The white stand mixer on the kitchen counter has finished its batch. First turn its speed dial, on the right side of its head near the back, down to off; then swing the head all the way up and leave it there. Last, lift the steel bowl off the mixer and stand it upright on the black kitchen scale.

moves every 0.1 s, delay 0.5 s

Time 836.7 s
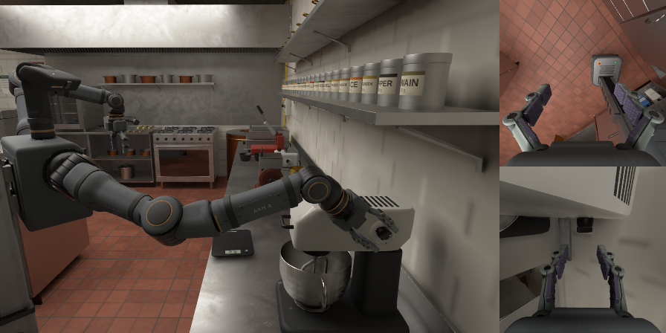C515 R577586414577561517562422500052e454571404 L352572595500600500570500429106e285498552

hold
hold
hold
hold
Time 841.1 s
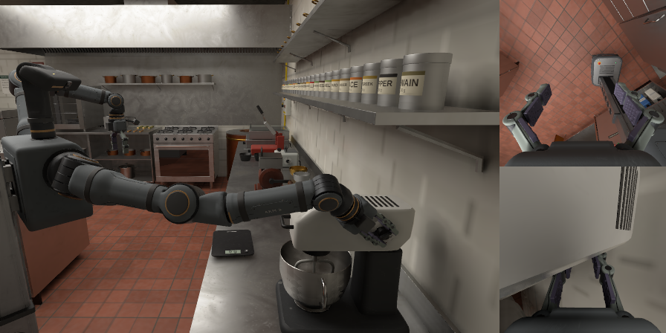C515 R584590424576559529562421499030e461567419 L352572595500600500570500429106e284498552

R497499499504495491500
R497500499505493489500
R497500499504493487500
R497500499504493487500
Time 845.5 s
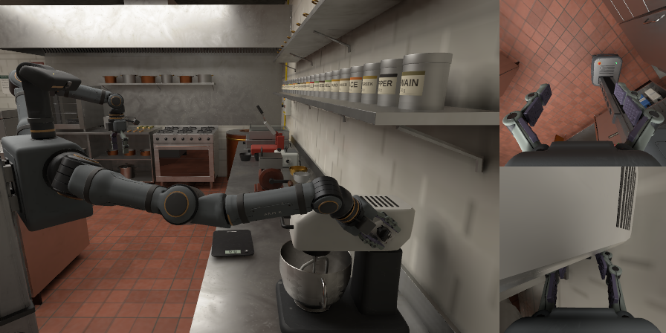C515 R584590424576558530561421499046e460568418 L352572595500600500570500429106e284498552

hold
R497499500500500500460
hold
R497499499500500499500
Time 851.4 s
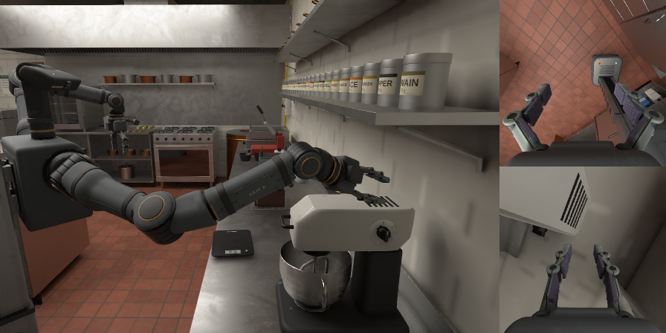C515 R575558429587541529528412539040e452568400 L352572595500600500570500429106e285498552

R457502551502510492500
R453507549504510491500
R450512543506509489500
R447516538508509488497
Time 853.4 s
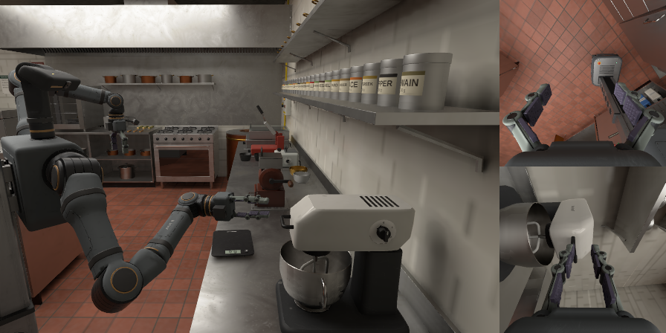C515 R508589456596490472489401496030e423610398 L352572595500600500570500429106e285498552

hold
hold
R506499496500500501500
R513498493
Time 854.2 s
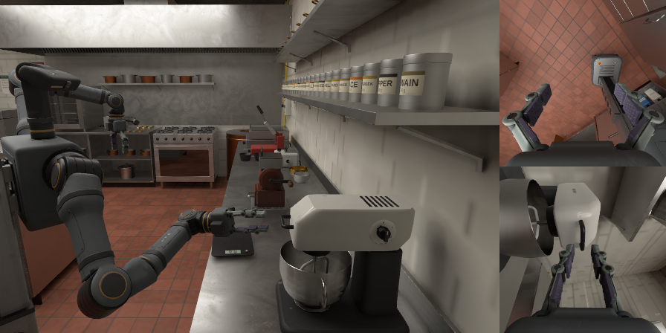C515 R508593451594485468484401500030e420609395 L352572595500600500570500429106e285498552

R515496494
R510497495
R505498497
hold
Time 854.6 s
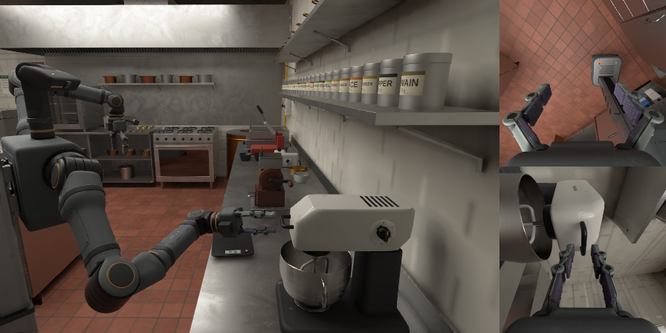C515 R516592447593485468485401500030e427602393 L352572595500600500570500429106e285498552

hold
R499498499500500500470
hold
hold
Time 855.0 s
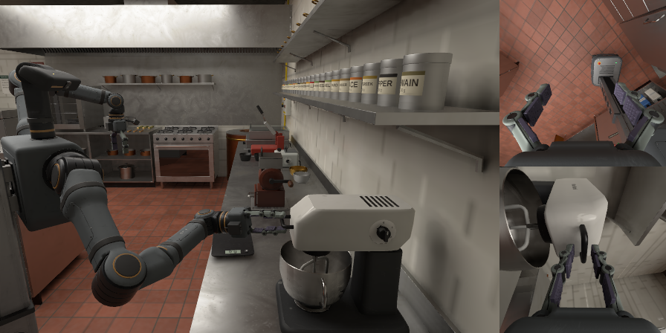C515 R521592446593485467485401500030e431598392 L352572595500600500570500429106e285498552

hold
hold
hold
hold
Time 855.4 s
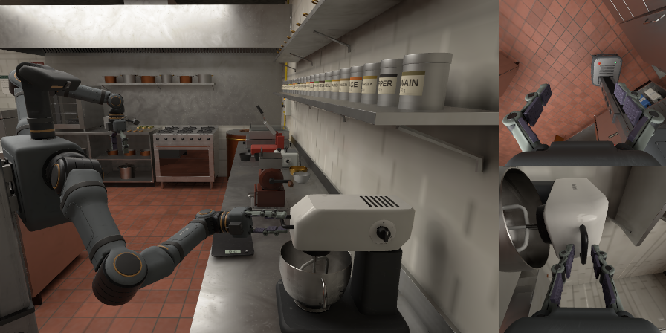C515 R521591446593485467485401500029e431597392 L352572595500600500570500429106e285498552

hold
R500494500500501503500
R502485500500503505500
R506470500500505509500
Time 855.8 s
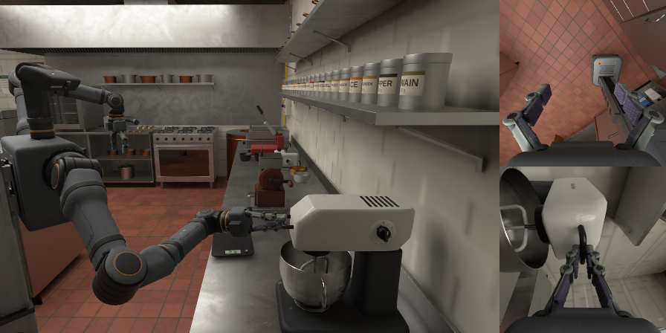C515 R521591446593485468484401500010e431597392 L352572595500600500570500429106e285498552

R511456500500506511500
R516446500500506513500
R520444500500505514500
R522448500499504514500
R522453500499503513500
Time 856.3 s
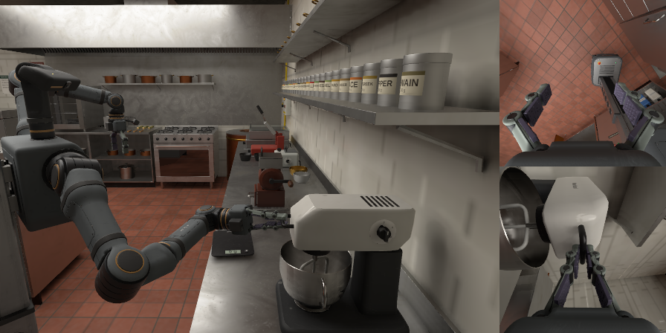C515 R522588446593492465491400500010e434594392 L352572595500600500570500429106e285498552

R523458500499502512500
R524461499499501512500
R526460499499500512500
R528461499500499513500
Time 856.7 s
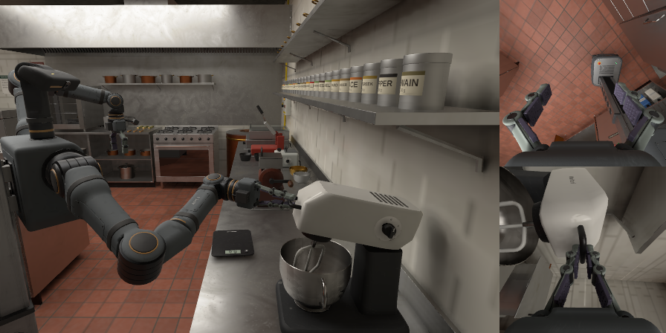C515 R528571446590509458509400500010e444589398 L351572595500600500570500429106e285498552

R530462500500499513500
R531464500500499513500
R532467500500499513500
R533469500500498513500
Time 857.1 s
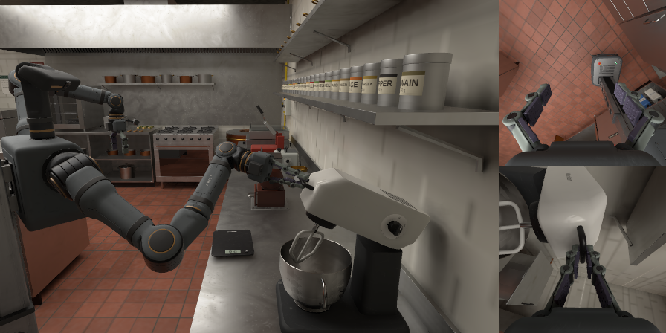C515 R536558446587524456526404499010e451592415 L352572595500600500570500429106e285498552

R531473500500498512500
R528477500501498510500
R521482499500498507500
R515487499500498504500
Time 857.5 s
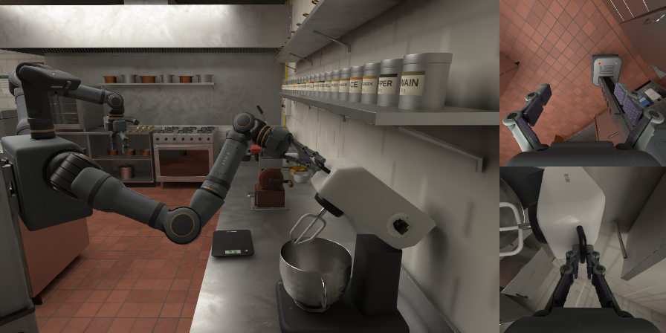C515 R547546446581540457543410499010e459584435 L352572595500600500570500429106e285498552

R507492500500499502500
R503497499500499500520
L498499499
hold
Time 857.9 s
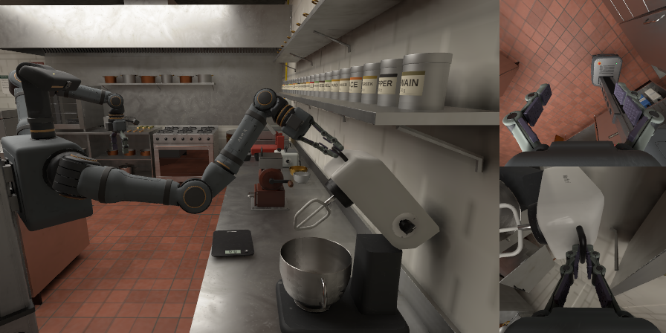C515 R557539446575552458556417499010e462568449 L352572595500600500570500429106e284498552

hold
hold
R498500499
hold
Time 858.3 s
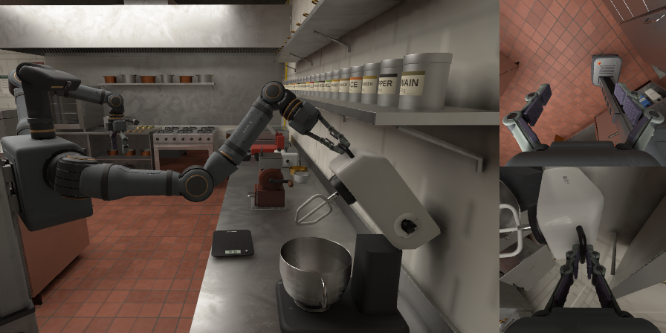C515 R559538445574554459559419499010e463564450 L352572595500600500570500429106e284498552

hold
hold
hold
hold
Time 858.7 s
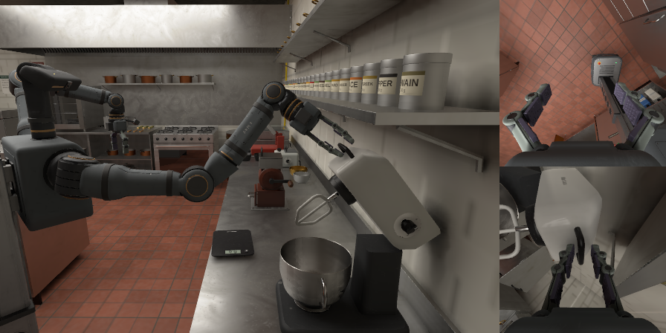C515 R560538446574553459558418500030e463564450 L352572595500600500570500429106e284498552

hold
hold
R499499499
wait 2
R498499499
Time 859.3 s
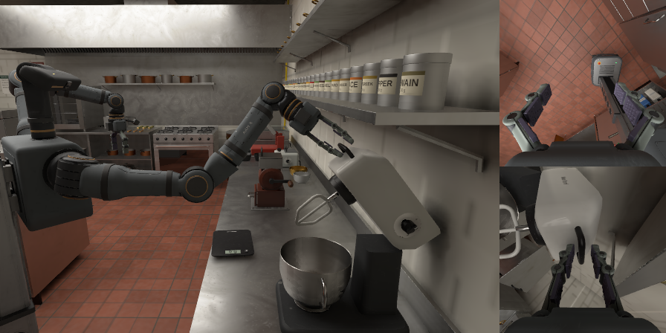C515 R560538446574553459558418500030e463565450 L352572595500600500570500429106e284498552

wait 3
R493495502
R485491505
R473484512501500498500
R464482519502500497500
R464492527508502494500
R470507532514503492503
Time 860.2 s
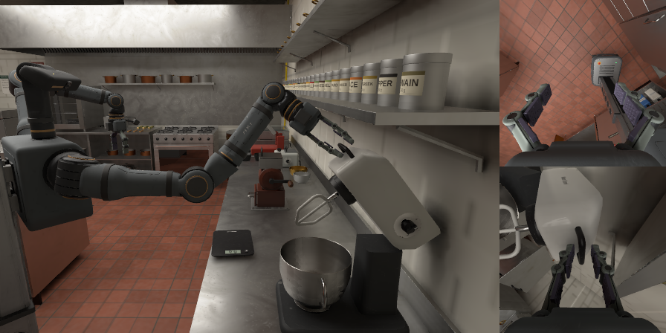C515 R559537446574553459558418499030e463565450 L352572595500600500570500429106e284498552

R478521532519504492500
R484530531521504492500
R487535527522504494500
R488537525523503495500
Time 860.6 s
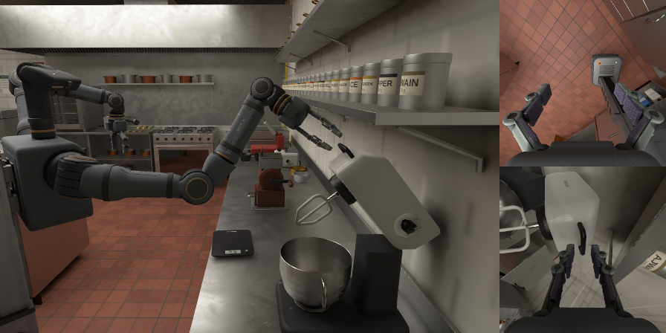C515 R550533452576551461555416497030e462568453 L352572595500600500570500429106e284498552

R488538522523503496500
R488540519523504498500
R489542517523504500500
R490543514523504501500
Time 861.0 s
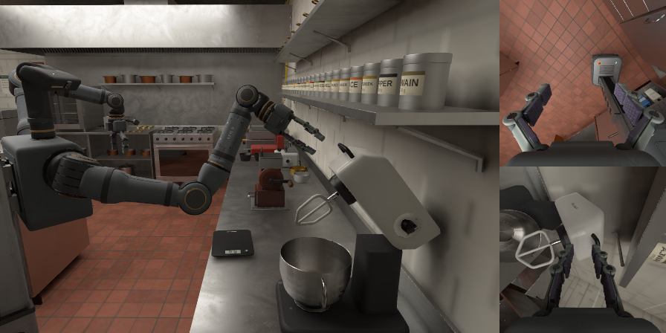C515 R543541463580551469545414476033e459578453 L352572595500600500570500429106e284498552

R491545511523504502500
R491546508523505504500
R491546505523506505500
R490545502522507506500
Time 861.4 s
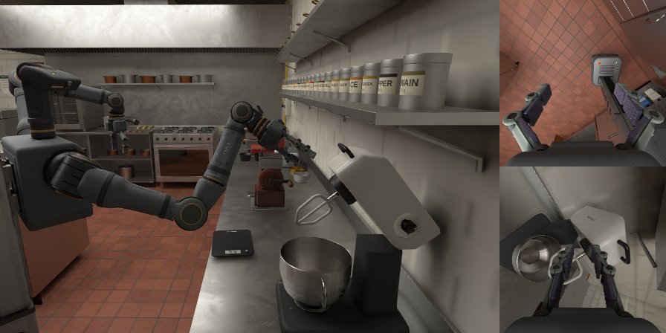C515 R540555470581555479540422452033e457588447 L352572595500600500570500429106e284498552

R490545500521507507500
R491545497521508507503
R492544494520509508500
R492543492520510508500
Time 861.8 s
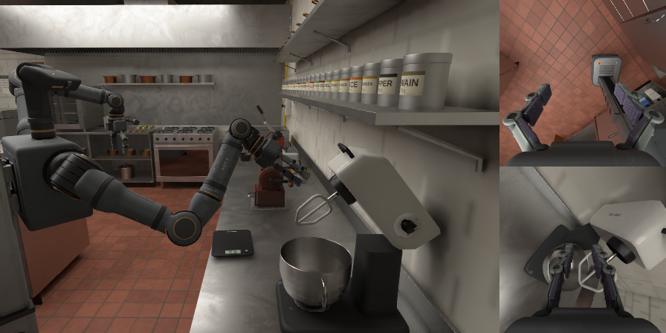C515 R537571474579561490538439430033e454594437 L352572595500600500570500429106e284498552

R492541490519511509500
R492539489519511509500
R492535489518511508500
R492532489517511508500
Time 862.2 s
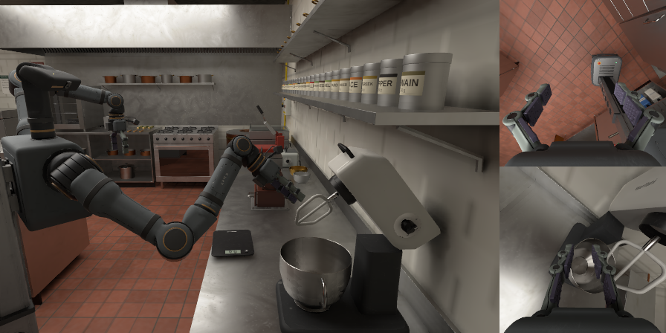C515 R534587473574567499534461415035e451596423 L352572595500600500570500429106e284498552

R493525491514510506500
R494519493511508505500
R495511496506505503500
R497504498503502502500
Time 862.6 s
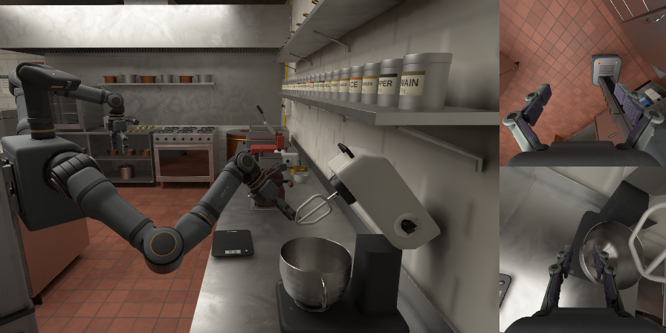C515 R532601470568573505525484404036e448592409 L352572595500600500570500429106e284498552

R498500499
hold
hold
hold
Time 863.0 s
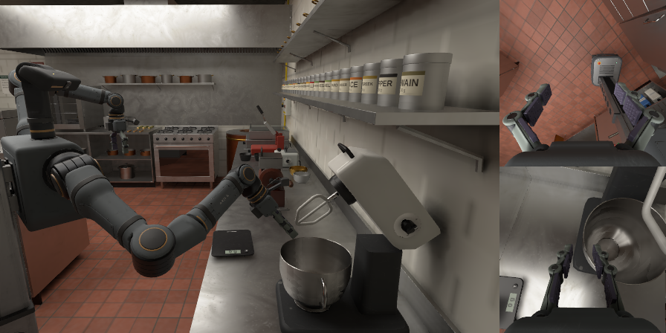C515 R530609468564576509515499401036e446587400 L352572595500600500570500429106e285498552

hold
R499499499
hold
R499499499
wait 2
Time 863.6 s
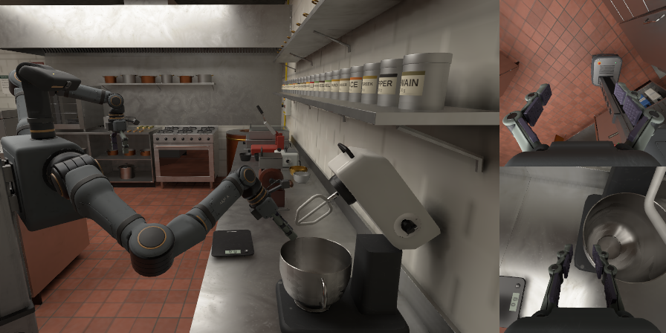C515 R530609468563577509515500401036e446586400 L352572595500600500570500429106e285498552

R505506499
R511513500
R518522502
R521526503
R520525504
R517522503
R513516502
R509511501
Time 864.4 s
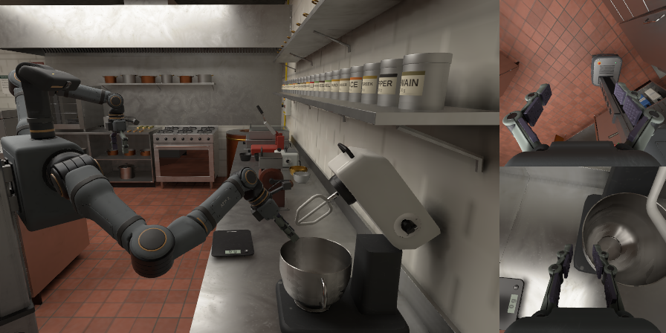C515 R533612468563577509515500401036e446591404 L352572595500600500570500429106e285498552

hold
R501502500
hold
R499499499500500500464
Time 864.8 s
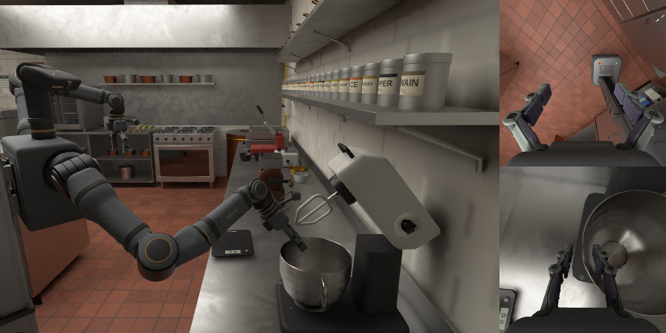C515 R540620469563577509515500401036e445598412 L352572595500600500570500429106e285498552

hold
hold
hold
hold
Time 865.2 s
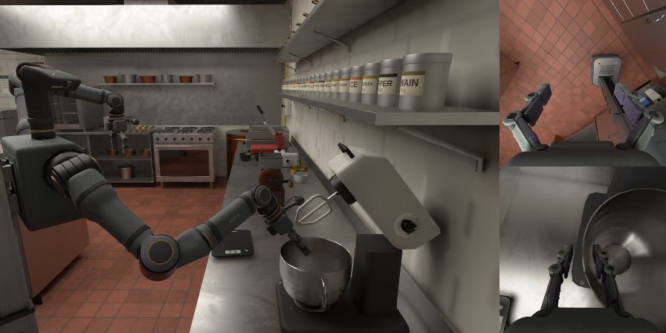C515 R542623469563577509515500401036e445600413 L352572595500600500570500429106e284498552

hold
hold
hold
hold
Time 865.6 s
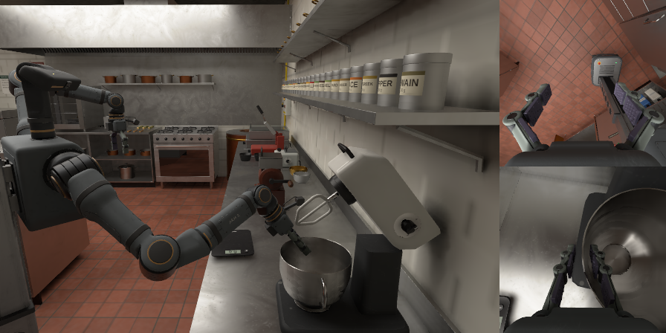C515 R542623469563577509515500401014e445600413 L352572595500600500570500429106e285498552

hold
R498498501
hold
hold
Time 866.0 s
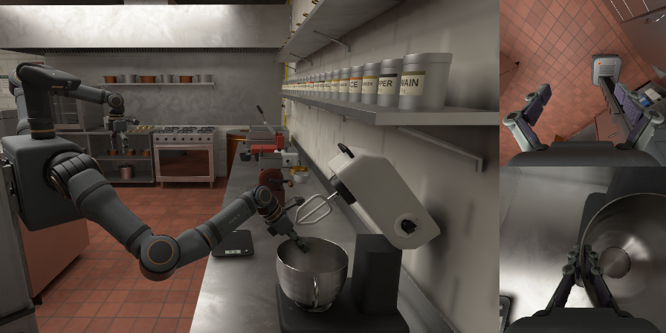C515 R542623469563577510515500401005e445599413 L352572595500600500570500429106e285498552

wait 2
R498492499496498499500
R498485500492495498500
R494475505489490497500
R487470512489487497500
R475475523491482497500
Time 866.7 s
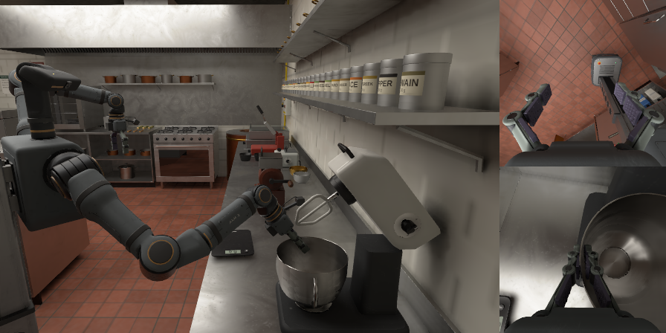C515 R542623469563577510515500401005e445600414 L352572595500600500570500429106e285498552

R464484534494479498500
R457493540497477499500
R455497542498476500500
R455499541499476500500
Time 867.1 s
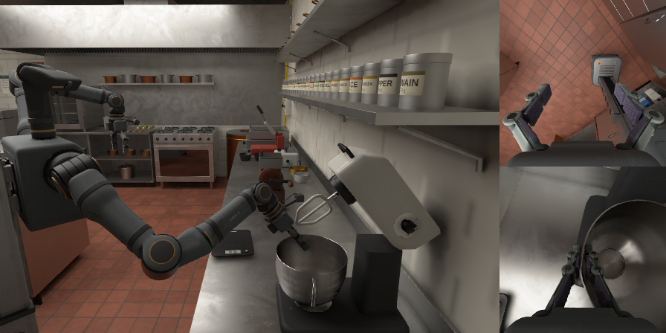C515 R542619470563577509522493403007e446599415 L352572595500600500570500429106e284498552

R454499540499475500500
R453498539499475499500
R453498538499475499500
R452498537499476499500
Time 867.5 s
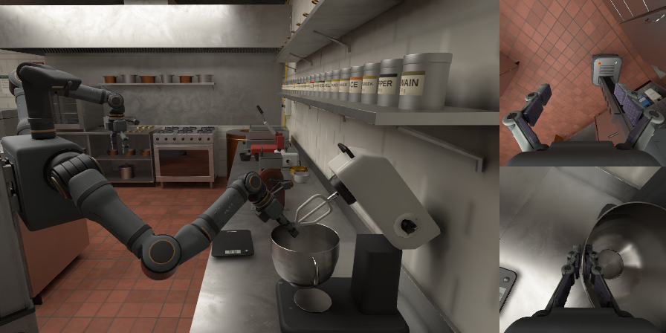C515 R531614482561576520544488411007e444601414 L352572595500600500570500429106e284498552

R453498536499476499500
R453498535499476499500
R454499534499476498500
R454499533499476498500
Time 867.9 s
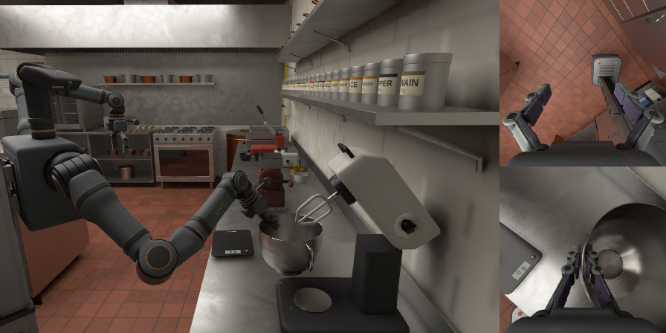C515 R516615496553576537568488428007e442605415 L352572595500600500570500429106e284498552

R454499532500476498500
R455499531500476499500
R455500530500476499500
R456500529500476499500
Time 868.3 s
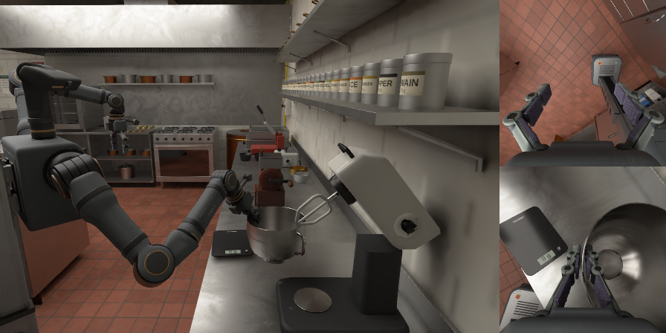C515 R501615509540577550586488450007e438611422 L352572595500600500570500429106e284498552

R457500529500476498500
R458500528500476498500
R459500527500476498500
R461499526500477498500
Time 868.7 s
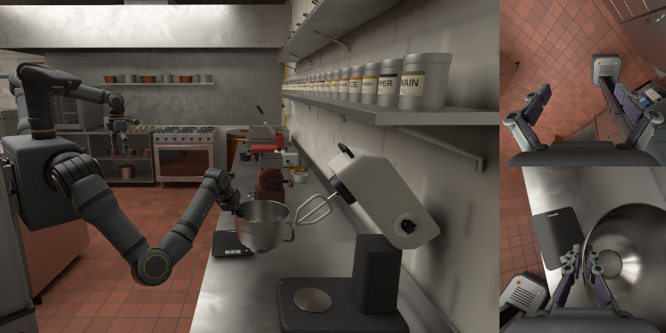C515 R486616521524576560596488476007e432617432 L352572595500600500570500429106e284498552

R464499524500479498500
R471501519501483498500
R479502514501487498500
R488501507
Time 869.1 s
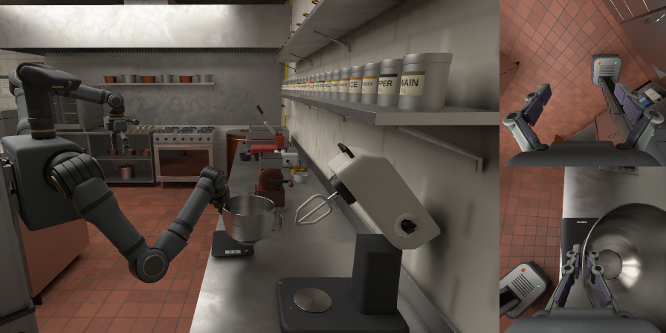C515 R471617531506577564599488505007e426621445 L352572595500600500570500429106e284498552

R494499502
hold
R499497498501500497500
hold
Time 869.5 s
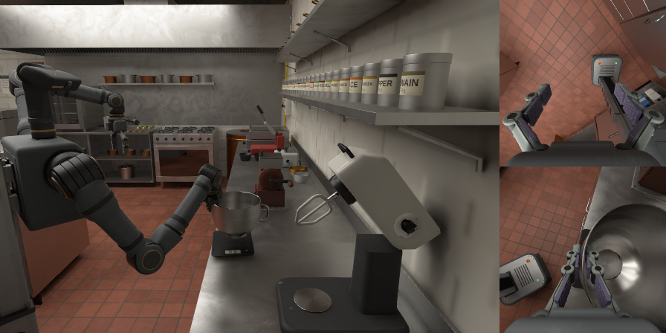C515 R460618540490577564595488529007e420622456 L352572596500600500570500429106e284498552

hold
R500498498501500497500
hold
hold
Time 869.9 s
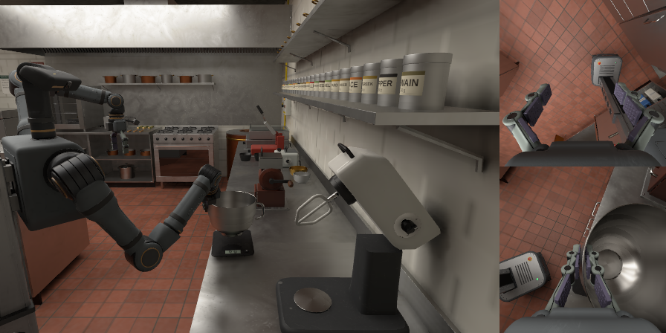C515 R458619542487577563594489533007e419622458 L352572595500600500570500429106e284498552

hold
hold
hold
R501498497
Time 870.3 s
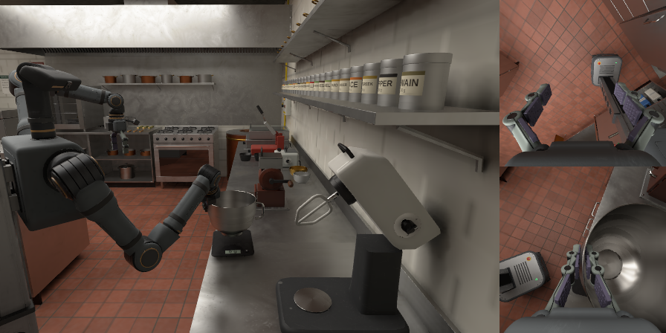C515 R458619542488577563594487533007e418622458 L352572596500600500570500429106e284498552

hold
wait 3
R499502499
R499508500
R499514501
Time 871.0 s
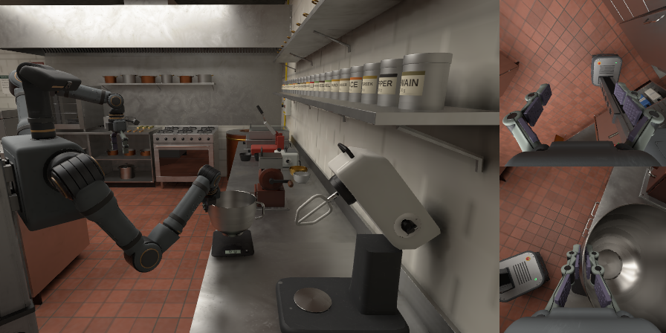C515 R458619542488576563594487533007e419622457 L352572596500600500570500429106e284498552

R499517500
R499516499
R499513498
R500509498
R500505498
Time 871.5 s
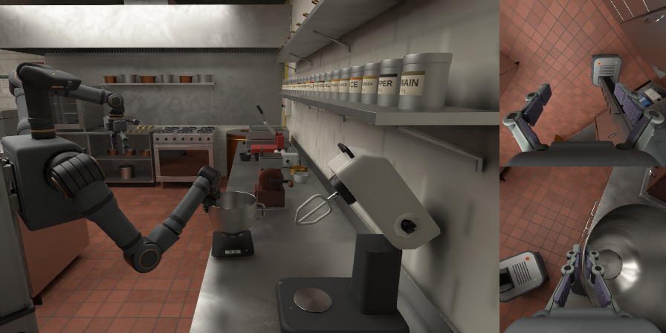C515 R458621542489577563594487533007e417623457 L352572595500600500570500429106e284498552

hold
hold
hold
hold
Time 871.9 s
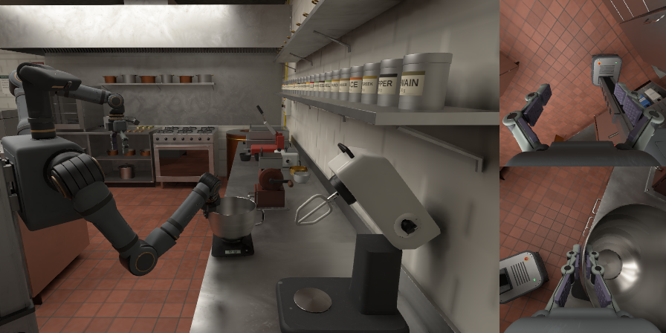C515 R458627542488576563594487533007e415625456 L352572595500600500570500429106e284498552

hold
R500500499500500500531
hold
hold
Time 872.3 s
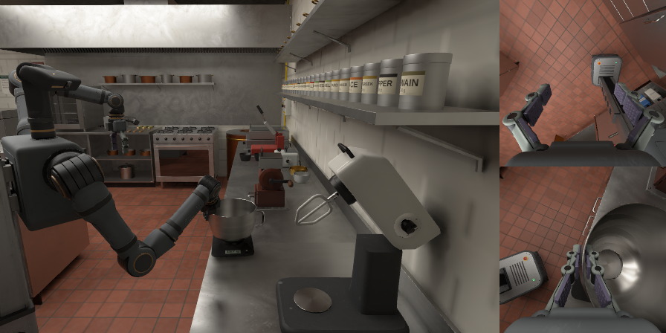C515 R458629542489577563594486533007e415625455 L352572595500600500570500429106e284498552

hold
hold
hold
hold
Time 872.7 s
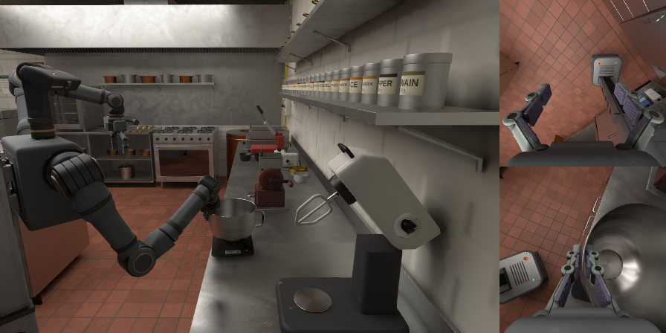C515 R458629542488577563594487533007e415624456 L352572595500600500570500429106e284498552

hold
R500496496
R501491492
R502484486
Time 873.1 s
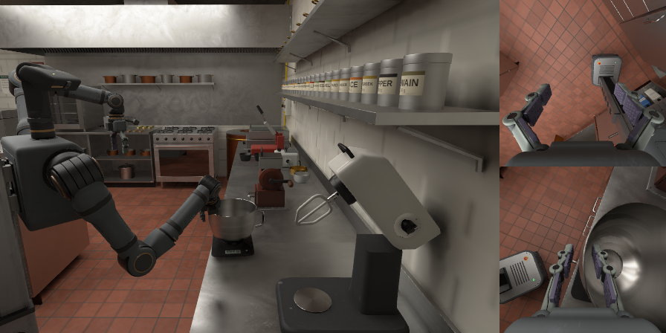C515 R458629542489577563594487533038e415625455 L352572595500600500570500429106e285498552

R503476481
R504469476
R505463474
R505460473
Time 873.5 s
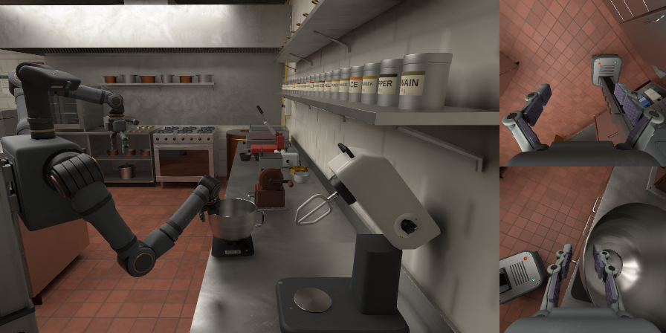C515 R458628542489577563594487533038e415625455 L352572595500600500570500429106e285498552

R505458475
R504461478
R503467483
R501477488
